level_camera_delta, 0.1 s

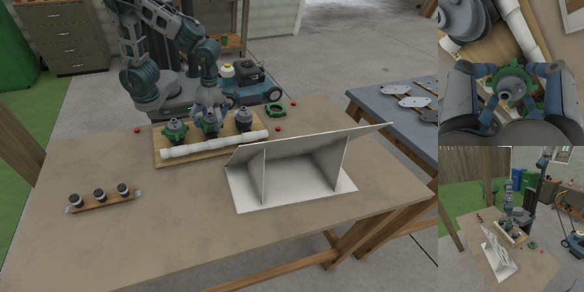R -37 554 680, -1 100 0, -89 0 -46, 84, tips 0 -50 157, 52 0 157, 0 53 158, -50 0 157. Base. Camera 647, -1 72 70, 100 1 0

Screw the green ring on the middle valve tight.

R502487500501472500507t500496500i504500500m500503500r496500500 B500500500
